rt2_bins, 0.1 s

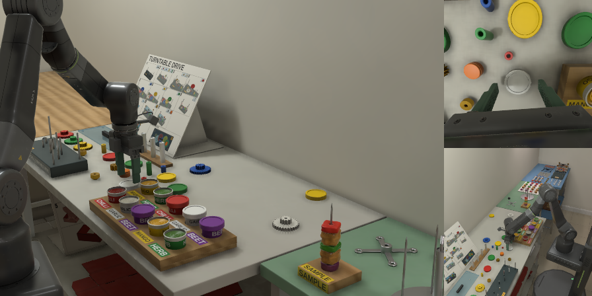R 447 274 37, 0 0 -100, 20 -98 0, 74. Base. Camera -24 -1276 629, 42 85 -31, 89 -45 -2

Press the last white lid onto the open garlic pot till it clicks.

0 128 128 123 128 128 128 83 128 128 128
